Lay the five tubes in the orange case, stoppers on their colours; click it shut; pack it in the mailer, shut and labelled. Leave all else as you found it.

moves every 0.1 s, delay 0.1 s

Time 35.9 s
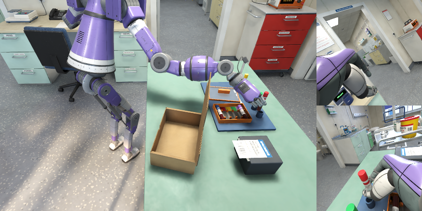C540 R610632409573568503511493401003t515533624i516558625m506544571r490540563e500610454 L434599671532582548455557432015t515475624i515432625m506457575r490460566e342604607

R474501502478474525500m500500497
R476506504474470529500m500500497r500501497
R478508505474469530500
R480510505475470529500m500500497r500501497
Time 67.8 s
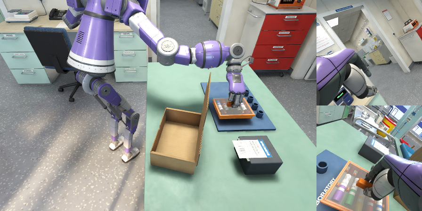C540 R583638414502600496496496400009t514535624i524558626m506560625r490543556e507591445 L434599671532582548455557432015t515475624i515432626m506457575r490460566e342604607

Re502522518
Re503518519
Re504517520
Re505515521
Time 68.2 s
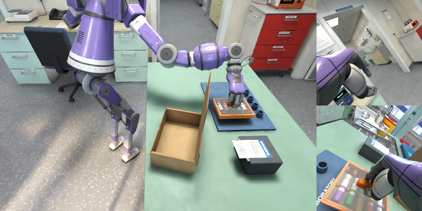C540 R583638414502600497496497400009t514535624i524558626m506560625r490543556e508600452 L434598671532582548455557432015t515475624i515432626m506457575r490460566e342604607

Re506514522
Re507511521
hold
hold
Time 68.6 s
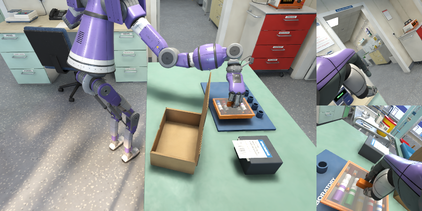C540 R583639414502600497496497400009t514535624i524558626m506560625r490543556e511606461 L434599671532582548455557432015t515475624i515432626m506457575r490460566e342605607

hold
hold
R493492518499493499500
R486485537499485498500
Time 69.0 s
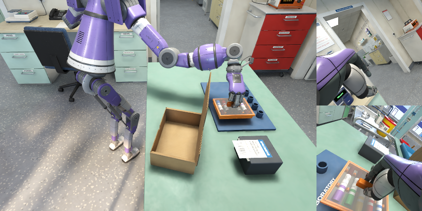C540 R583639414502600496496496400009t514535624i524558626m506560625r490543556e512606462 L434599671532582548455557432015t515475624i515432626m506457575r490460566e342605607

R482484544499483498500
R482483545499483498500
R483484546499482498500
R483484550499481498500
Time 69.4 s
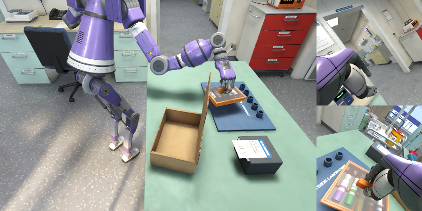C540 R576631434507600495522493403009t514535624i524558626m506560625r490543556e500617464 L434599671532582548455557432015t515475624i515432626m506457575r490460566e342605607

R484485552499480498500
R486487553499479498500
R489489557499478497500e487508505
R491491560499477497500e490506505
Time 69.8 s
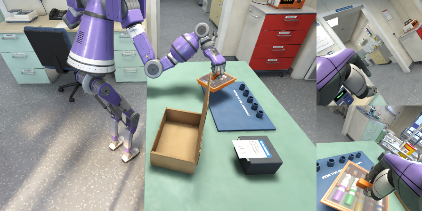C540 R571626453512599495546490412009t514535624i524558626m506560625r490543556e492624467 L434599671532582548455557432015t515475624i515432626m506457575r490460566e342605607

R491492564499475498500e493506506
R491492567499474497500e496505507
R490492565499474497500e499504507
R489493564499475497500e501503508
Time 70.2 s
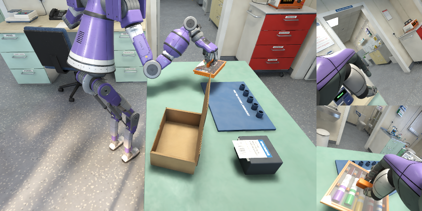C540 R567622484519598498576484437009t514535624i524558626m506560625r490543556e489626469 L434599671532582548455557432015t515475624i515432626m506457575r490460566e342604607

R487494561499476497500e502503508
R485494560499476497500e503502508
R481495561499476497500e504502509
R479495559499477497500e505502510
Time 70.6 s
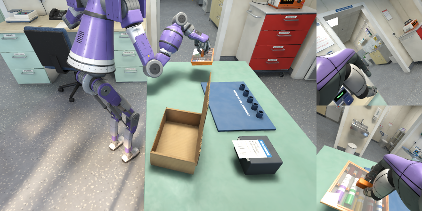C540 R561619510523597503593479469009t514535624i524558626m506560625r490543556e490627473 L434599671532582548455557432015t515475624i515432626m506457575r490460566e342604607

R476497558499477497500e506502511
R474497558499477497500e506502514
R471498557499477497500e506502516
R468498558499477498500e506502519
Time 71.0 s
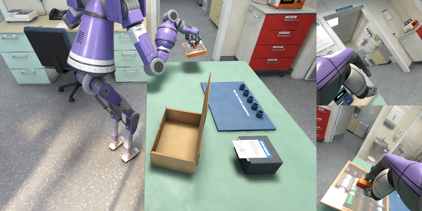C540 R553618532526596508597474497009t514535624i524558626m506560625r490543556e492628478 L434599671532582548455557432015t515475624i515432626m506457575r490460566e342604607

R466499555499478498500e505503521
R465499554499479497500e504503523
R465500552499479497500e503503525
R466499552499479498500e503502527
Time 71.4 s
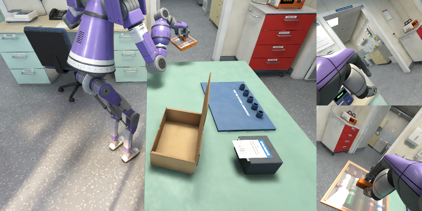C540 R538618557526595514591471529009t514535624i524558626m506560625r490543556e495629487 L434599671532582548455557432015t515475624i515432626m506457575r490460566e342604607

R466499553499479498500e502501530
R469499549499481498500e501500528
R479500532500488499500e501500518
R493500510501496500500i499491497e501501505
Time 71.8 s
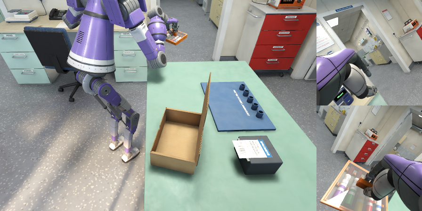C540 R524617580525595520577468556009t514535624i524558626m506560625r490543556e496629500 L434599671532582548455557432015t515475624i515432626m506457575r490460566e342604607

Re500501499
hold
hold
hold
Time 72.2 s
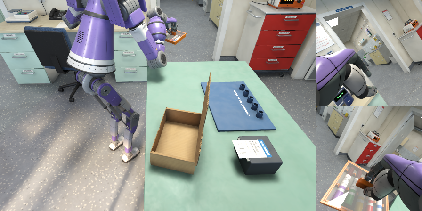C540 R522617582524595521575468558009t514535624i524558626m506560625r490543556e496629501 L434598671532582548455557432015t515475624i515432626m506457575r490460566e342604607

hold
hold
hold
hold
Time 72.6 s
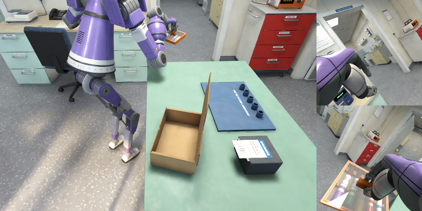C540 R522618582524595521575468558009t514535624i525558626m506560625r490543556e496629501 L434599671532582548455557432015t515475624i515432626m506457575r490460566e342604607

hold
B498498497
B496495491
B493491482
B489487474
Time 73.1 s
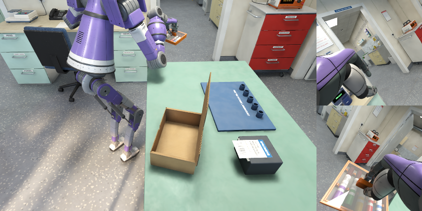C540 R524618579524595521576468557009t514535624i525558626m506560625r490543556e496629499 L436599669533582547453557433015t515475624i515432626m506457575r490460566e344604607

B486483467
B483480461
B479476454
B477473447
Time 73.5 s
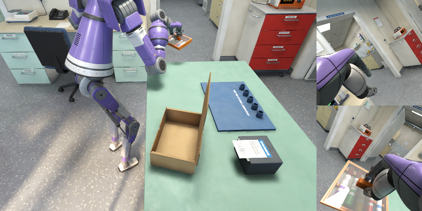C540 R529618561526595518581468550009t514535624i525558626m506560625r490543556e494629482 L451599659537582544448557437015t515475624i515432626m506457575r490460566e353604605

B474471441
Rt503518494m500491496 B473470438
B471467434
B469466431
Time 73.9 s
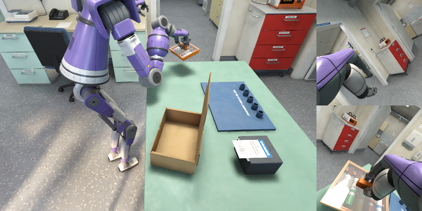C540 R536618519529595513589468533009t514535624i525558626m506560625r490543556e487629453 L478599630545582536436557449015t515475624i515432626m506457575r490460566e370604598

B468465430
B467464426
B468464428
B467464427
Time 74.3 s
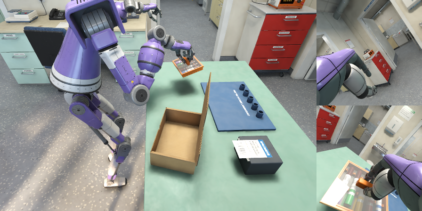C540 R534618472531595507594468513009t514535624i525558626m506560625r490543556e472629419 L501599594551582525426557464015t515475624i515432626m506457575r490460566e388604586

B468465430
R499499501499500500500 B469465430
B471467434
B472469438
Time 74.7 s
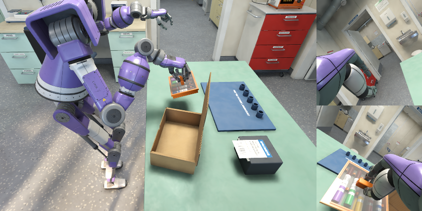C540 R523618433532595500595468495009t514535624i525558626m506560625r490543556e450629389 L514599558555582515421557478015t515475624i515432626m506457575r490460566e404604570

B475472443
B477475448
B480478455
B483480460
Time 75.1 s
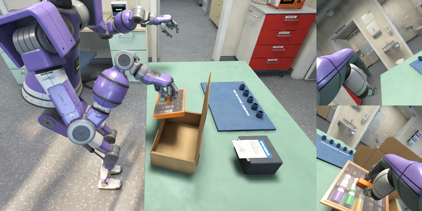C540 R505618396531595494592468477009t514535624i525558626m506560625r490543556e428629369 L521599521557582505418557494015t515475624i515432626m506457575r490460566e414604555

B487483468
B490487475
B493491483
B496495491
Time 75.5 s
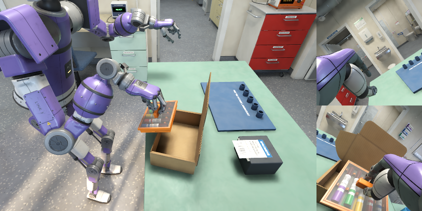C540 R495618381531595491590468469009t514535624i525558626m506560625r490543556e413629359 L521598504557582500418557501015t515475624i515432626m506457575r490460566e418604545

hold
hold
Rt504518494
hold
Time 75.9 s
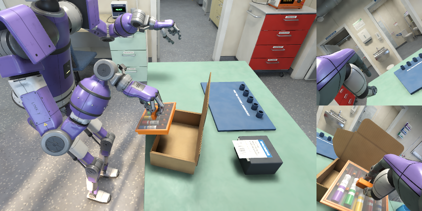C540 R494618378530595491589468468009t514535624i525558626m506560625r490543556e411629357 L521599501557582499418557502015t515475624i515432626m506457575r490460566e419604544

hold
hold
hold
R519504498501501506500 L503493475497502501500i500501500
R537509495501501513500 L506486450495504503500t500499500
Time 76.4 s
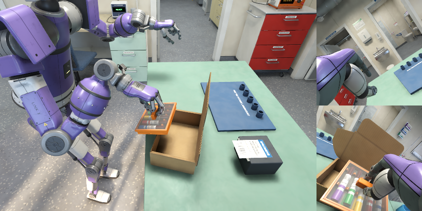C540 R494618378530595491589468468009t515535624i525558626m506560625r490543556e411629357 L521599501557582499418557502015t515475624i515432626m506457575r490460566e419604544

R546511493501501515500 L509484441495504504500
R544512493502501514500 L509484441494504504500
R535516495502501511500 L507482440494505503500
R524522496501501506500 L506482442494505503500
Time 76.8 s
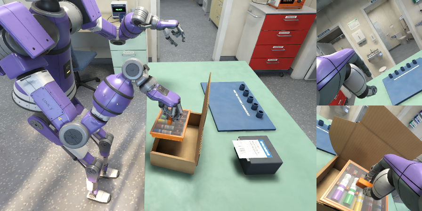C540 R508622376513599492593485466009t515535624i525558626m506560625r490543556e429623361 L524594480553584490416554502014t515474624i515433626m506457575r490460566e440607533

R514530497 L507483441494505503500
R507535498500500500500 L507484442494504503500
R502535499 L507484444494504503500
R500532500 L507485445494504503500
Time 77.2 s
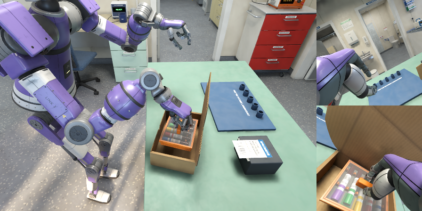C540 R518635374504600493594494465009t515535624i525558626m506560625r490543556e430623363 L527585451547585478413549503014t515474624i515433626m506457575r490460566e459608513

R500525500 L508488447494504503500
R500517500t502514495i498493497m500493497 L508491449495504503500
R500508500t501505499i499498499m500498499 L509493450495504502500
Rt500499500i500501500m500501500 L510495451495504502500e511490467
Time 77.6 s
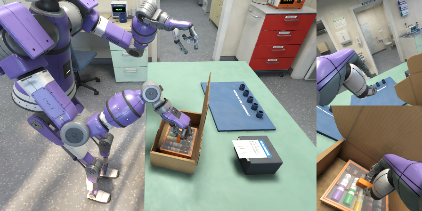C540 R518647374504600493594494465009t515535624i525559626m506560625r490543556e425626364 L530580427541586469411545505014t515474624i515433626m506457575r490460566e469605492

Rt500499500i500501500 L510497452495504502500e513482478
Rt500498500i500502500m500502500 L510499455495503502500e515476488
Rt500498500i500502500m500502500e501499496 L511501455494503502500e515473489
Rt500495500i500506500m500505500r500499502 L511501460495503503500e510480484
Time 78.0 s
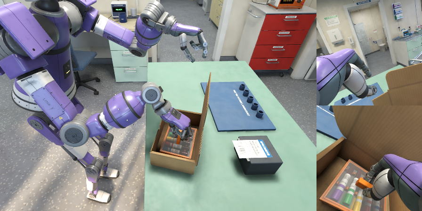C540 R518647374504600493593494465013t515533625i524560626m507561625r490543556e425626364 L533578406536585461409542507014t515474624i515433626m506457575r490460566e475597481

Rt500495500i500506500m500505500r500499505 L507500476e504491487
Ri499504499m500503500r500497506 L502500491498501500500
Rr500498506
Rr500499505
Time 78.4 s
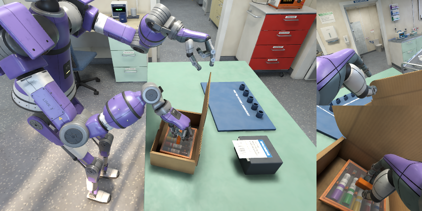C540 R518647374504600493593494465023t514528625i524566626m507567625r490541560e425626363 L536579394533584457409540507014t515474624i515433626m506457575r490460566e477592476

Rr500500504
R500500500
L501500500
hold
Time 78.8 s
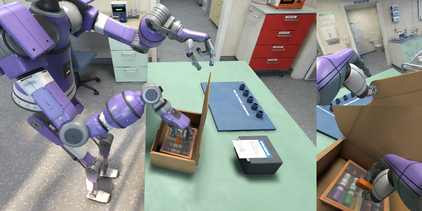C540 R518647374504600493594494465024t514527625i524566625m507567625r490540566e425626363 L536579394533583456409540507014t515474624i515433626m506457575r490460566e477592476

hold
hold
R499485500t501498500i500502500m500502500 L503508496
R497470499 L506516492
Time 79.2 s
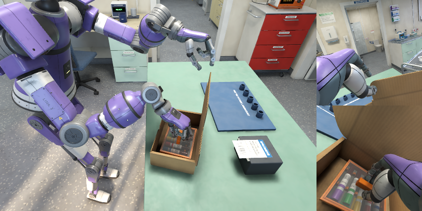C540 R518647374504600493594494465024t514527625i524567625m507567625r490540566e425626363 L536579394533583456409540507014t515474624i515433626m506457575r490460566e477592476

R491463494500498498500 L508519490
R483463487500496495500t500499500 L508517491t500498500i500503500
R474464479500495491500 L505515492t500496500i500505500
R470470475500493488500 L503510494i500505500
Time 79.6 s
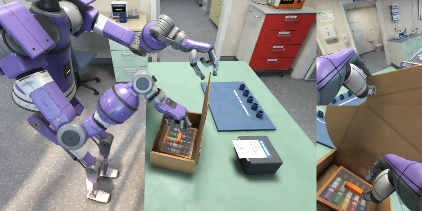C540 R513630371510599494594488469028t515526625i524568625m507568625r490540566e425624359 L540587390533584456409540507013t515473624i515434626m506457575r490460566e476594474

R480482483500495492500 Lt500496500i500506500
R493494495 Lt500496500i500506500
R500499500500500500500 L501501501i501506500
L501501501t500496500i501506500
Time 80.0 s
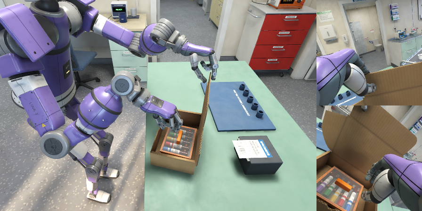C540 R506624365520598494594479474028t515525625i524568625m507568625r490540566e416625352 L540589389533583456409540507004t515468624i516441626m506457575r490460566e475595473

Lt500496500i501506500
Lt500496500i501506499
Lt500496500i500504499
Lt500496499i500506498m500500499
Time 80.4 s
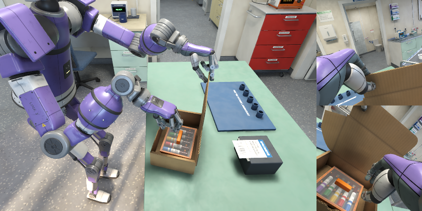C540 R506624365520598494594479474028t515525625i524568625m507569625r490540566e416625352 L540589389533583456409540507000t515465625i517447626m506457575r490460566e475596473

Rt500499500i500502501m500499500 Lt501491497i501509497m500500497r500500498
Rt500491501i499511502m499491494 Lt501487495i502513495r500500497
Rt500478502i497524502m498478477 Lm500500497
Rt500468499i493531498m499477462 Lt501486495m500500497r500500497
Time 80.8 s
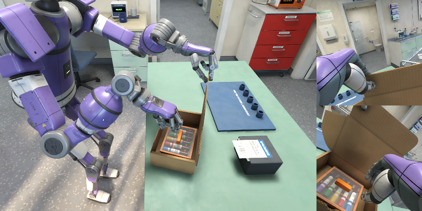C540 R506624365520598494594479474033t515521625i523575627m506563622r490540566e416625352 L540589389533584456409540507000t515464624i517450625m506457572r490460564e475595473

Rt500471497i493524497m499488461 Lm500500497r500500497
Ri494515496m501496472 Lt501487496m500500497
Ri497506498m501500488 Lm500500497r500500497
Rm501499495
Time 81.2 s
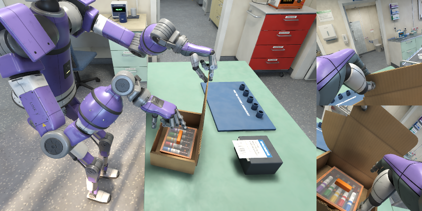C540 R506624365520598494594479474070t515489623i516604624m506544577r490540566e416625352 L540589389533584456409540507000t515464624i517450625m506457568r490460561e475595473

Lm500500497r500499497
hold
Lm500500497r500499498
R497498487506502498500t500510501i500495501 L499500501499500496500
R491494463515506495500t500515502i500489502 L496501501497500489500
